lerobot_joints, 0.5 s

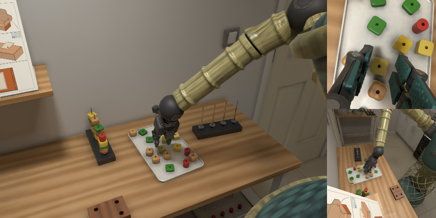R joints 124 26 31 108 -102 -40 94, 804 -190 77, 42 -8 -91, -19 -98 0, 38. Torso joints 681. Base. Camera 30 260 814, 72 -42 -55, -50 -86 1
{"j1.pos": 124.1, "j2.pos": 26.5, "j3.pos": 30.7, "j4.pos": 108.2, "j5.pos": -102.4, "j6.pos": -39.8, "j7.pos": 94.0, "grip.pos": 34, "t1.pos": 680.9, "forward.pos": 0.0, "left.pos": 0.0, "turn_left.pos": 0.0}

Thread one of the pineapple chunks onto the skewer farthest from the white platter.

{"j1.pos": 122.1, "j2.pos": 26.1, "j3.pos": 30.0, "j4.pos": 107.6, "j5.pos": -105.1, "j6.pos": -38.5, "j7.pos": 95.7, "grip.pos": 34, "t1.pos": 680.8, "forward.pos": 0.0, "left.pos": 0.0, "turn_left.pos": 0.0}
